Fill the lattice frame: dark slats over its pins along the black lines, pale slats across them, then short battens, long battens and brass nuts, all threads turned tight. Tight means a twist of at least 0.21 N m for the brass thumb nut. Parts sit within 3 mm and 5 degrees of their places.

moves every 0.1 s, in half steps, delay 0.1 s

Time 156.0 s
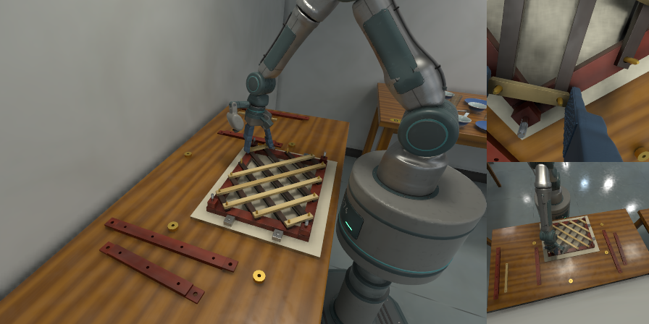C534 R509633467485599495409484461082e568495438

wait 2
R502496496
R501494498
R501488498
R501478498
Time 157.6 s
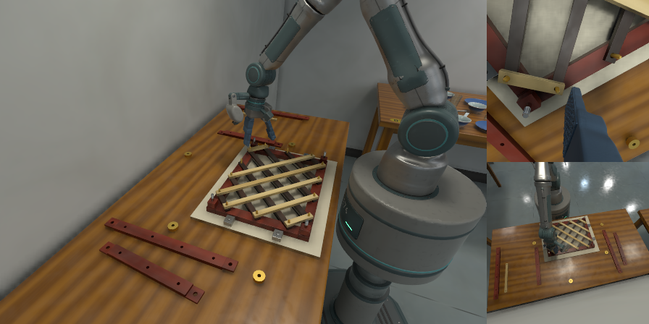C534 R508625467485599495409484461090e572492435

R504494497500500500460
R503488499500500500460
R502480501500502500460
R503476508500506500500
R505480527500520500460
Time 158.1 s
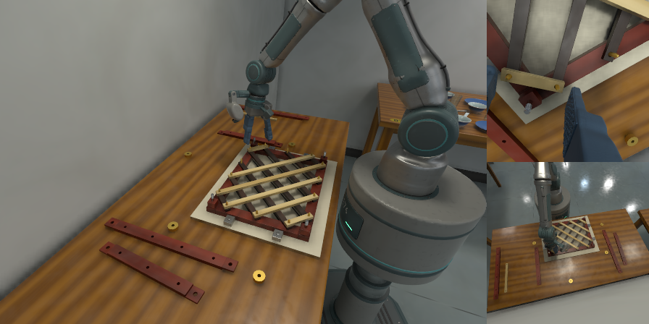C534 R509623468485599495409484462051e573491435

R507488552501534503470
R511494578500552504500
R514498596499564504500
R516498607499570504500
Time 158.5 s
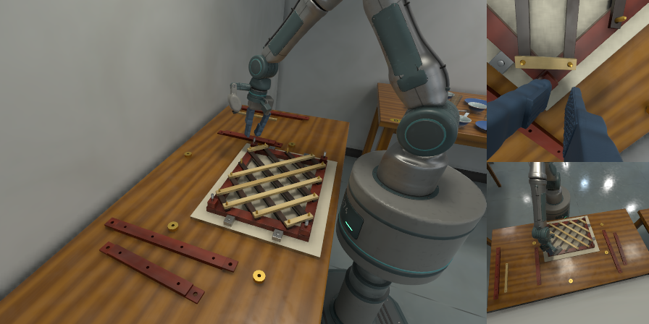C534 R510621482482598499402482493021e575492440

R516498607502572502500
R515496608504572502500
R516496607503572504500
R516496608503572503500
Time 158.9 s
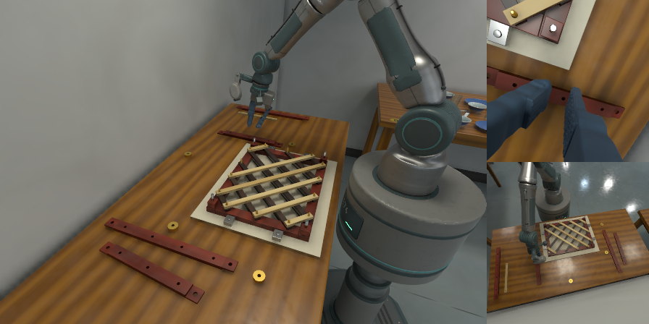C534 R513621501482598507409481536021e575495446

R517496607503572503500
R516496608505572502500
R517496609507572503500
R519498608506572503500
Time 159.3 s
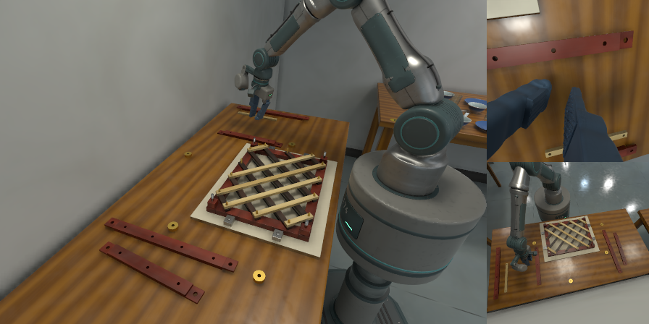C534 R516621523486598516437479575021e575500455

R520498608506572502500
R519498607504572500500
R518500606504572500500
R519514608506572500500
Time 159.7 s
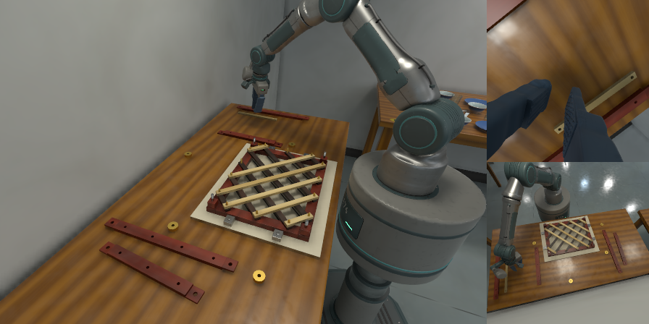C534 R520621548497597524488476596021e572512467

R520530604506570499500
R517550593506564498500
R516558579506554498500
R512548551504536499500
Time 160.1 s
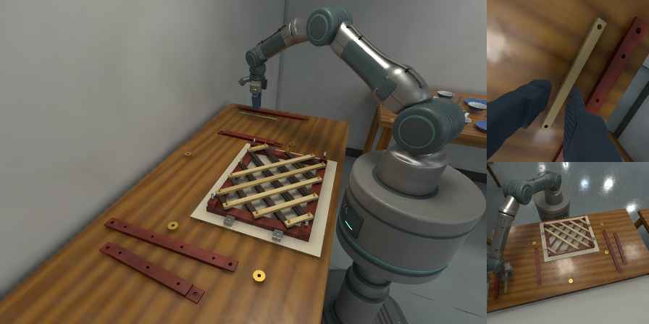C534 R523630567509596525530474592021e568533479

R506528525504520499500
R502508508
R502500499502502499500
hold
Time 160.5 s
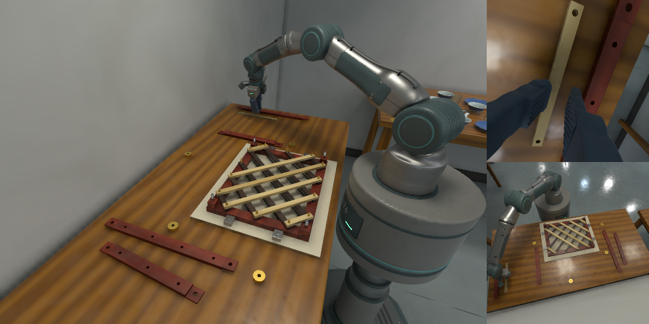C534 R524634571511596525539472588021e567539481

hold
hold
R501506497
R501514497
R501524497501500502500
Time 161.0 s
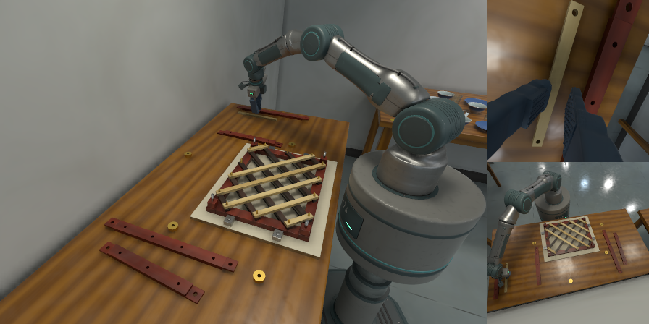C534 R524635571511596525539472588021e567540481

R501526497
R503526497
R503520497
R503512497
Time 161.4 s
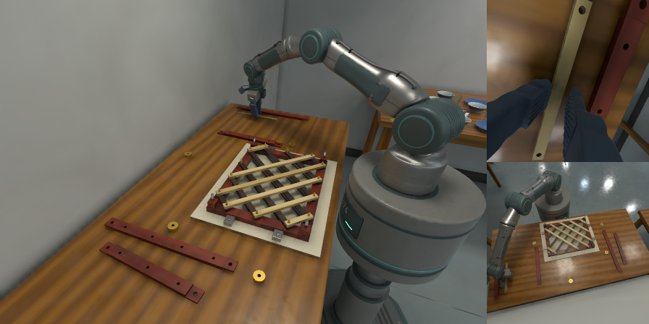C534 R524640571511596526539472588021e567542482

R501506497
R502504499
hold
hold
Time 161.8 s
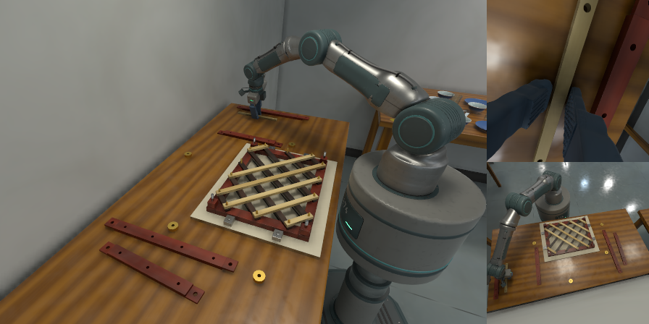C534 R524642571510596525539473588021e567543482

R502502499502500499488
hold
hold
hold
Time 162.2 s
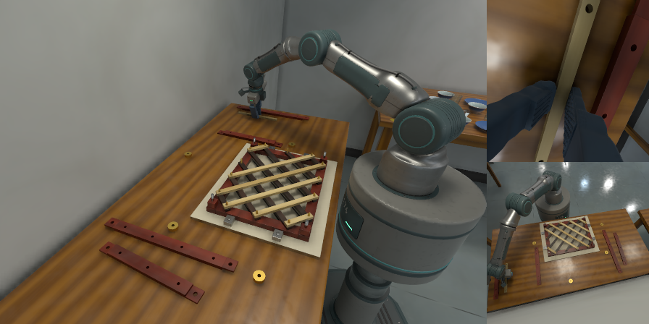C534 R524642571511596526539472588014e567543482

hold
R504500499500500500495
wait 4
R503494497
R502484495500496500500
R502460487500488500500
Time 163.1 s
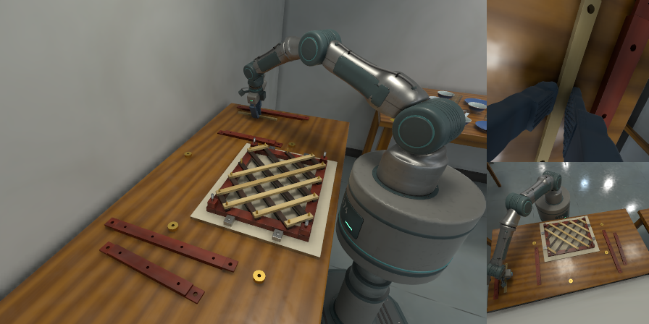C534 R524642571511596526539472588014e567542482

R500436475501476502500
R499422456501460502500
R500420442500444500500
R499428433502434500500
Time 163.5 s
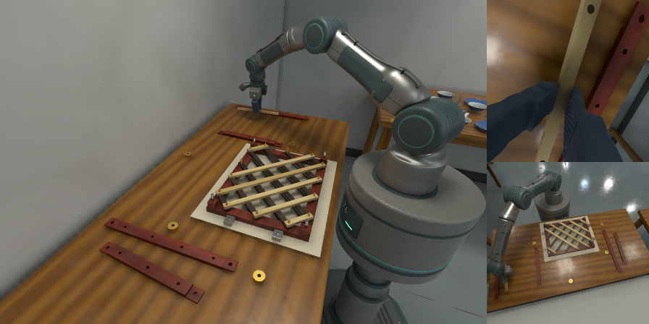C534 R524632567506596528524472593014e569530478

R499442430500432500500
R500464428500432500500
R501482427500430500500
R499494427499430502500
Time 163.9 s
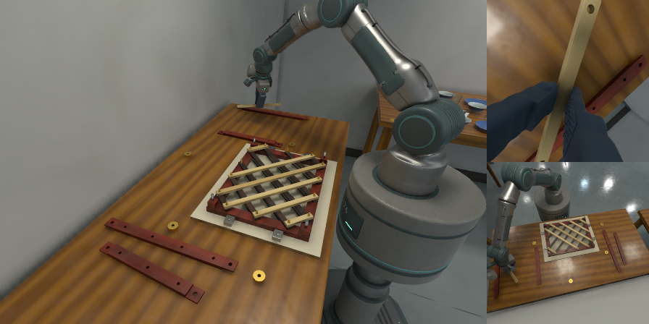C534 R523621551492595529474470592014e576509466

R500496428499430502500
R500496427499430502500
R500496426500430500500
R500496424500430500500
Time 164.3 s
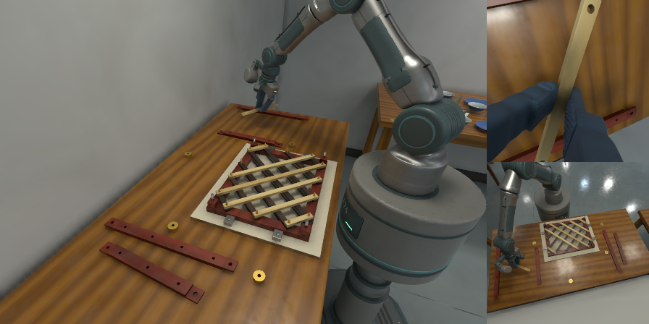C534 R523621539480595523439470573014e580503462

R502498425500428503500
R501498425499428503500
R502498425499428503500
R502496424498430501500
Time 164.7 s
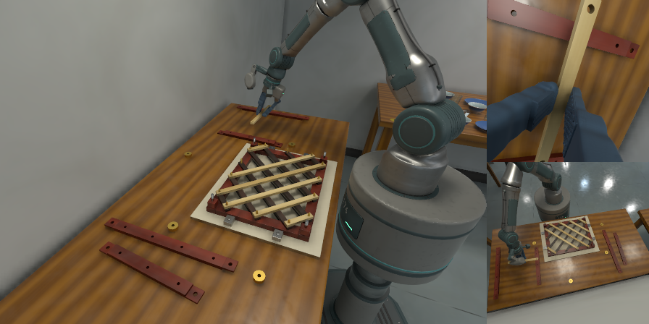C534 R522621522470595510410469530014e583497457

R503496424498430500500
R504496424498428502500
R503496424500428502500
R505498424500430502500
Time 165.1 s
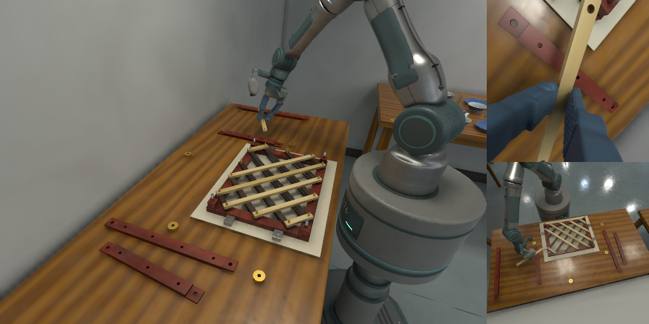C534 R523621507469595495407468484014e584495454

R507498424499430502500
R507498426497428501500
R507496426497428501500
R506498427497430500500
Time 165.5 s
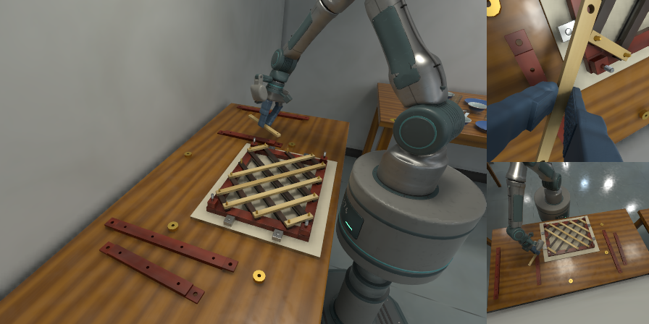C534 R523621492474595480426467441014e582494451

R507498425499430501500
R508498425498430501500
R508496427498430501500
R508496428498430501500
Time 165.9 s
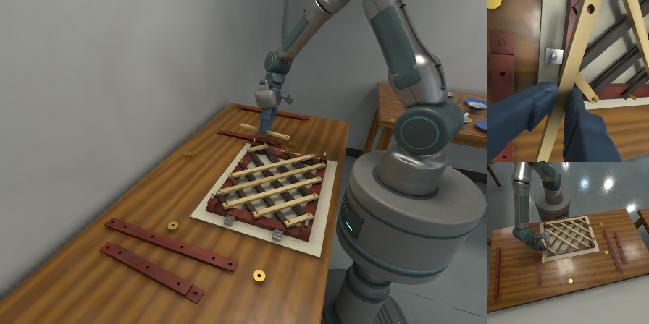C534 R524621480485594471457467416014e580494449

R508498430498430501500
R509502428498430500500
R509506432498432500500
R509512439498440500500
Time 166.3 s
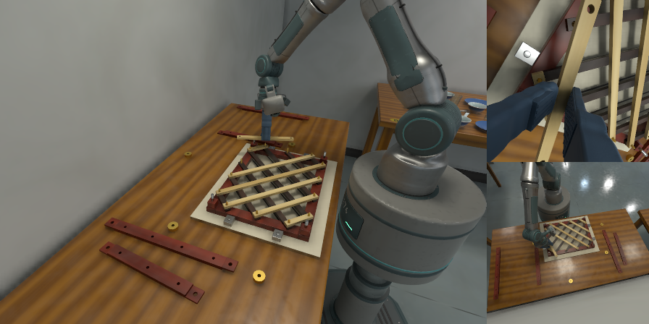C534 R525621464502594466508466406014e574494442

R506518448498448500500
R504516463498466499500
R503510479500482500500
R504502493500494500500
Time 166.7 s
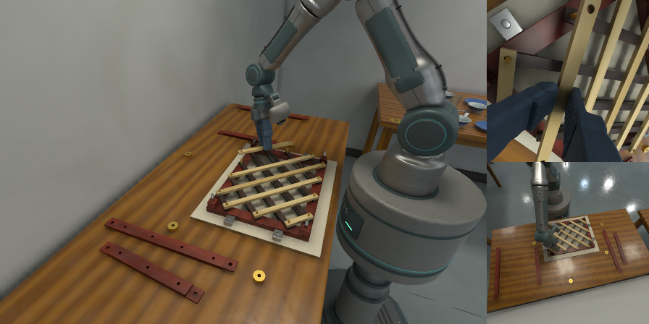C534 R526625455514594467536465414014e570495439

hold
hold
R501498498
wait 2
R501502498
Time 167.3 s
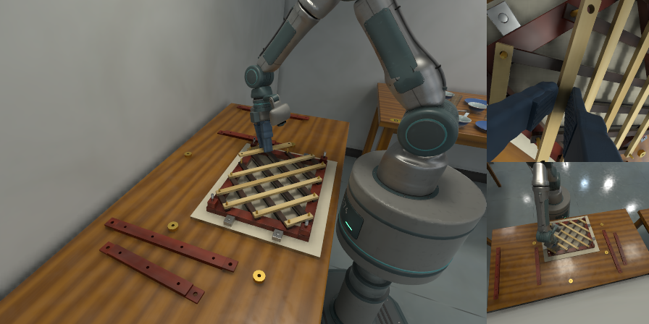C534 R526625454514594468537465414014e569495439

R500508500
R500510500
R501506498
R504504497
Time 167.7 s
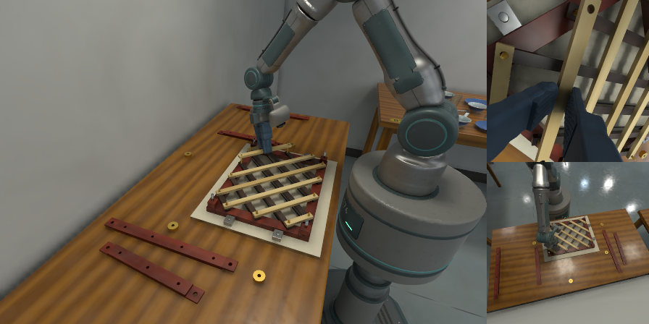C534 R526627455514594468537465414014e568496440

R504506497
R503508499
R501508498
R501510498
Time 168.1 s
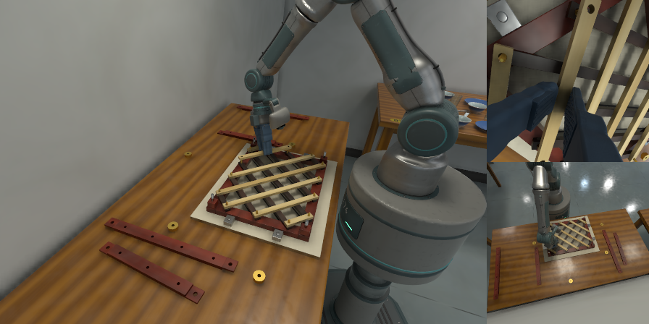C534 R526629455514594468537465414014e567497440

R501512498
R503514499
R503512499
R504508497
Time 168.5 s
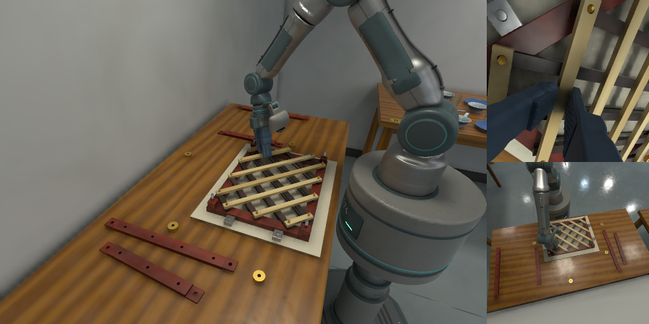C534 R526632455514594468537465414014e566499441

R502504497
hold
hold
R502498497500500500510
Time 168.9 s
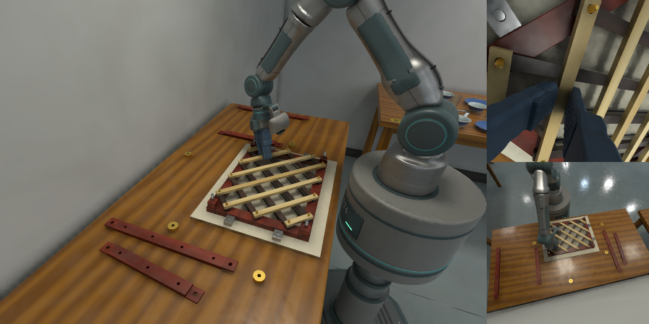C534 R526633455514594468537465414014e566499442

R502498497500500500506
hold
R504498497
hold
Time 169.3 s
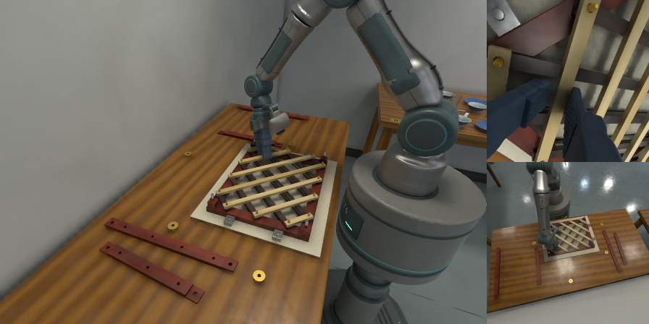C534 R526633454514594468537465414020e566499442

hold
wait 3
R501490498
R501482498
R500462500502500501500
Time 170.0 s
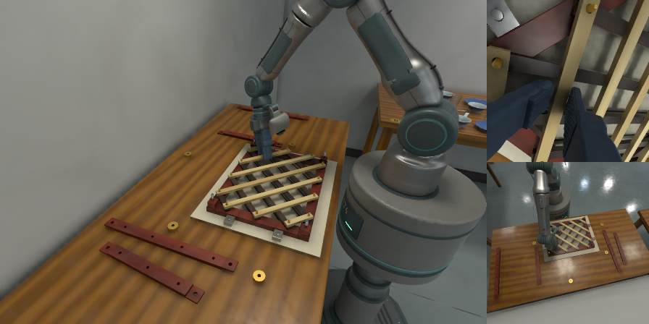C534 R526632454514594468537465414020e566498441

R499446506502502501500
R493442526503512502500
R484454550506524501500
R472474580510538503500
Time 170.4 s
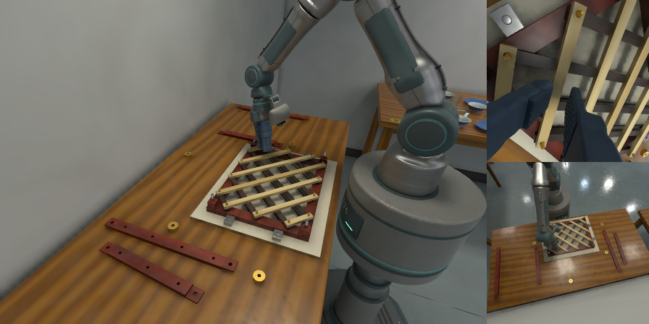C534 R526624456512594469535466413020e570494439

R466488601514548504500
R463498614516556502500
R462504618518558501500
R460520620518556499500
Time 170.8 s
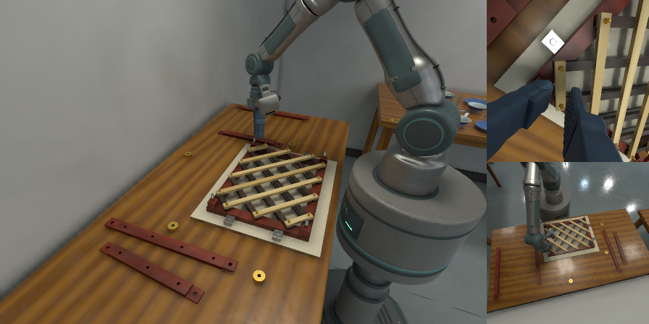C534 R518621478501597475501475403020e571498448

R464536615518554499500
R469552596514546499500
R476556575512536500500
R488544542508522500500
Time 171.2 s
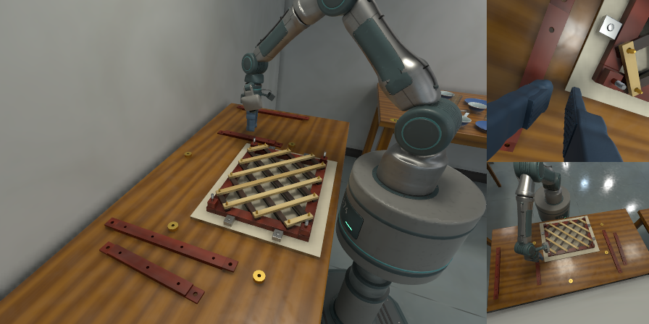C534 R512627498496599485471484406020e568506455

R495526518
hold
R502502499502500499500
hold
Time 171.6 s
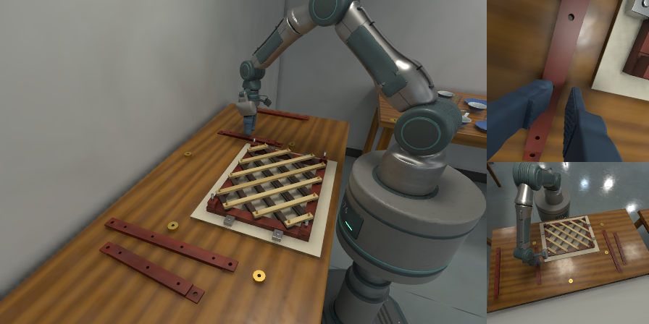C534 R510634504495599488461487409020e565511459

hold
hold
R501500497501500502517
R501504497
R501512497
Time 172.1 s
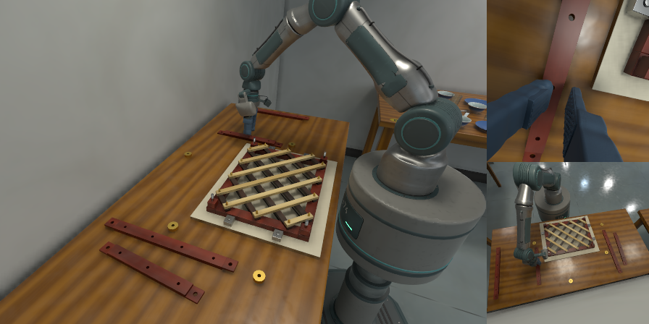C534 R510634504495599489461488409022e565511459

R502518499
R502522499502500499500
R502522499
R501520497
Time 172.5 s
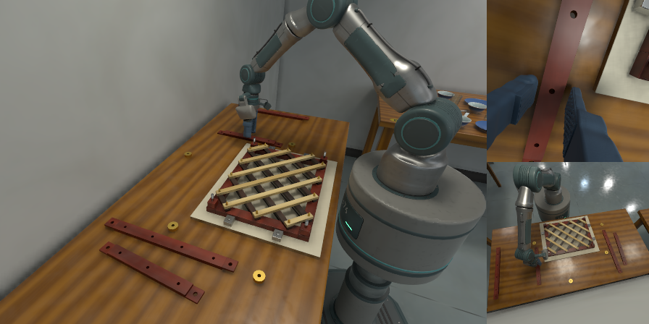C534 R509638504495599489461488409037e564514460

R501516497
R501512497
R503508497
hold
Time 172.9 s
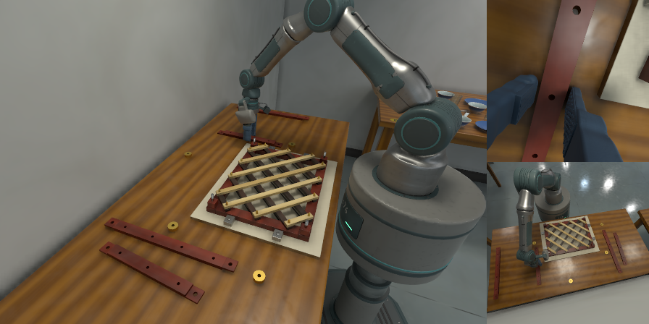C534 R509642504495599490461489409037e563515461

hold
R502498499500500500483
hold
hold
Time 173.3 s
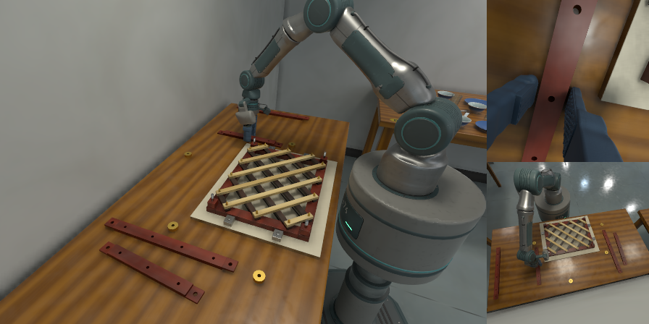C534 R509642504495599490461489408036e563515461

R501498497
hold
hold
R501492497
R503482497
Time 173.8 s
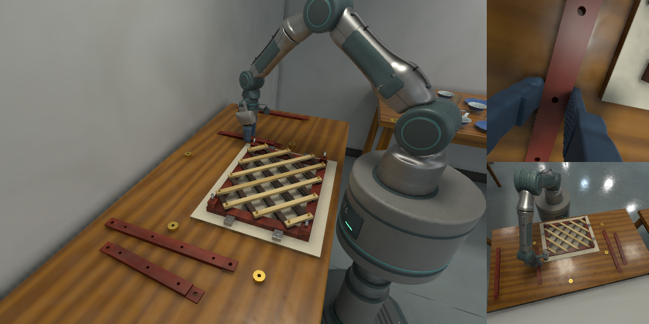C534 R509643504495599490461489409029e563515461

R509462490
R518444480
R536428460
R554426439
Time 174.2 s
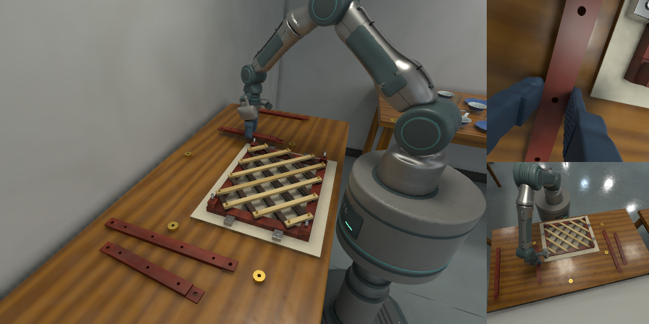C534 R513633501495599490461489408029e567507456

R568430420498498501500
R577440410
R582460407497498499500
R584480404
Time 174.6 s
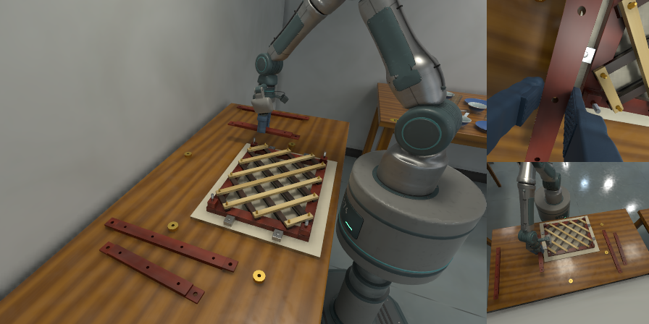C534 R527622484494599490462488408029e579491444

R580494406499498496500
R575498410499496498500
R564500425
R550502444
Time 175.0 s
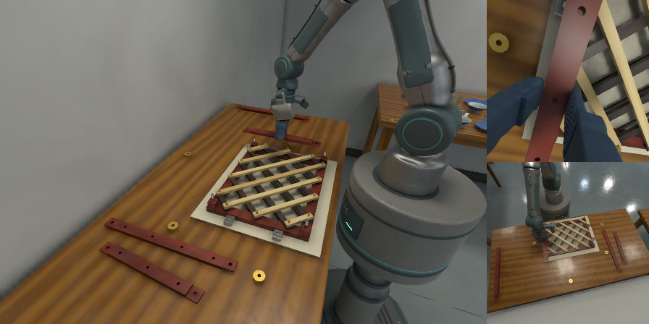C534 R542622466495599490464489408029e588483434

R530500466
R515500482
hold
hold
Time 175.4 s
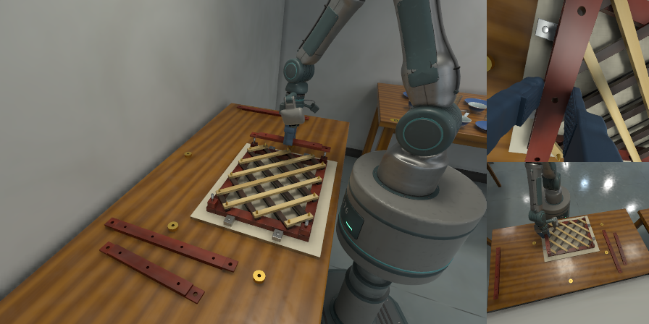C534 R545622462495599489464488408029e590482432

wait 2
R502500499
R503506501
R503508501
R502506499
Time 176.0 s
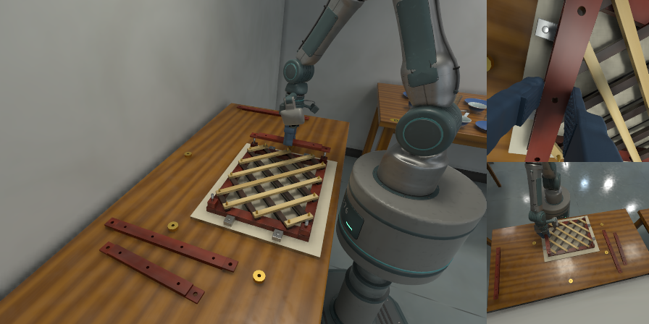C534 R545623462495599489464488408029e589482432

R501504497
R503506497
R504508499
R502510499
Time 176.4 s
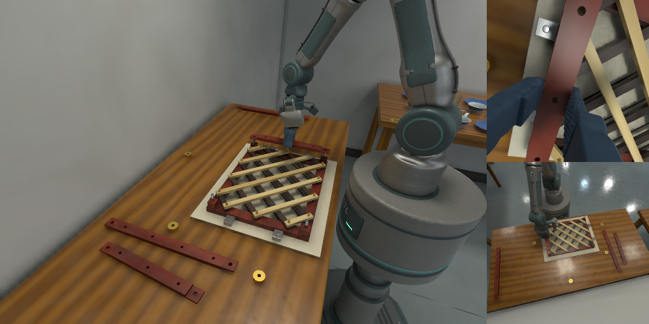C534 R545625462495599489464488408029e588483434

R502512499
R501512497
R503510497
R501508497
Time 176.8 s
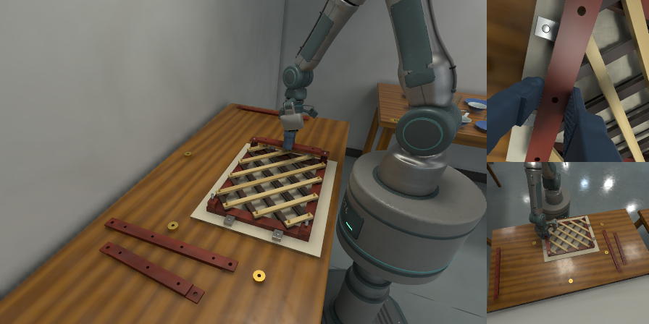C534 R545628463495599489464488408029e587484435

hold
hold
hold
hold
R502500499
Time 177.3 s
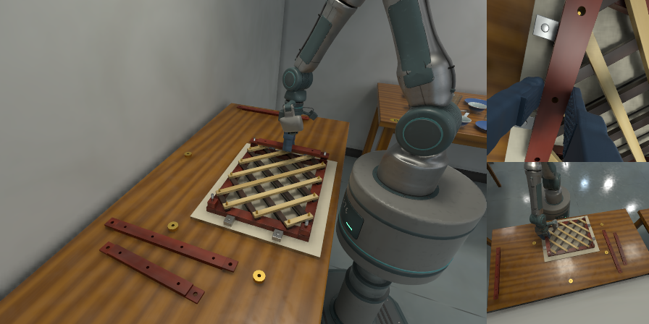C534 R545629462495599489464488408029e586485436

R503504501
R503506501
R502504499
R504504499
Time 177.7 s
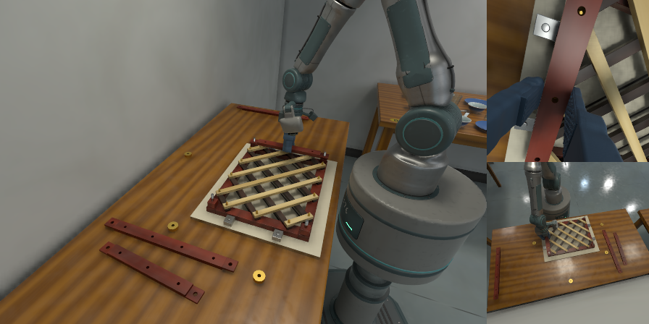C534 R545630463495599489464488408029e585486437

hold
R502500499
hold
R502498499
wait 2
R502498499500500500510
R502498499500500500508
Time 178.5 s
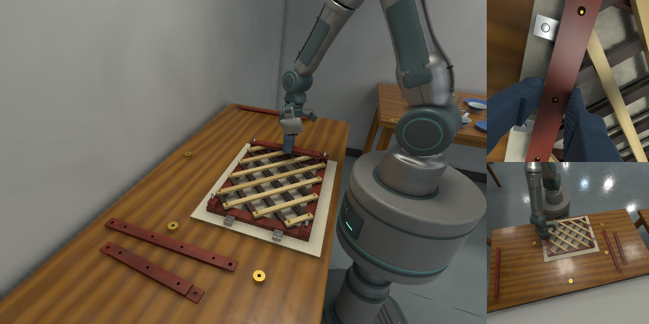C534 R545631463495599489464488408029e585486437

hold
hold
hold
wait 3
R502490499
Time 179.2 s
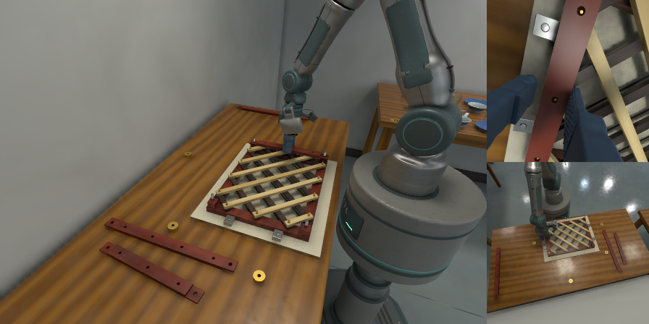C534 R545631463495599489464488408038e584486437

R502480499
R498462494
R490450482
R470456458
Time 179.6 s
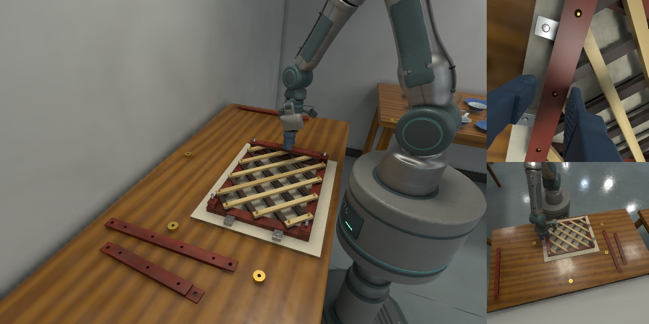C534 R545625462495599489464488408038e588483433

R450472435500502500500
R431488414
R422494402
R419498393498502501500
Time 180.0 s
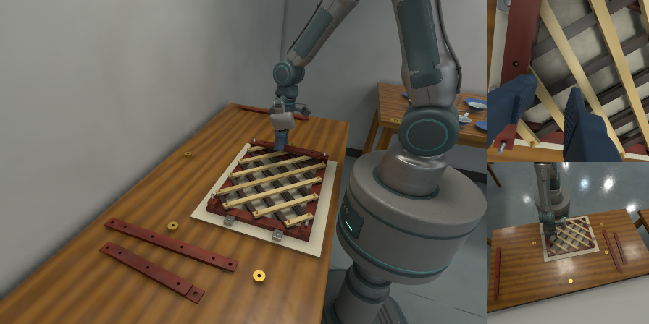C534 R532621446496599489463489408038e584482424

R418498394
R418498394499502503500
R418498394499502503500
R417498394
